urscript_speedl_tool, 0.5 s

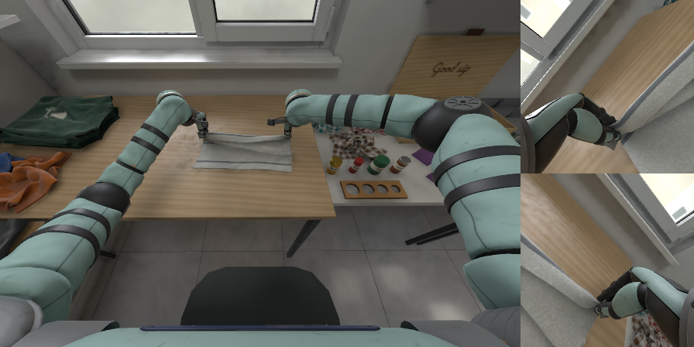R 103 454 507, 0 100 0, 8 0 100, 1, tips 12 29 106, 18 43 106, 3 43 106. L -220 466 525, 0 100 0, -9 0 -100, 0, tips 13 -29 106, 22 -40 105, 7 -42 106. Base. Head 0 49. Camera 1381, 0 82 58, 100 0 0

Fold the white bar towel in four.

speedl(in_tool([-0.003, 0.107, 0.035, -0.05, 0.00, 0.00]), a=5) # right
rq_move(255) # right
set_thumb([0.000, 0.000, 0.000]) # right
set_index([0.000, 0.000, 0.000]) # right
set_middle([0.000, 0.000, 0.000]) # right
speedl(in_tool([0.000, -0.078, 0.029, 0.05, 0.00, -0.02]), a=5) # left
rq_move(255) # left
set_thumb([0.000, 0.000, 0.000]) # left
set_index([0.000, 0.000, 0.000]) # left
set_middle([0.000, 0.000, 0.000]) # left
set_base([0.000, 0.000, 0.000])
set_head([0.00, 0.00])
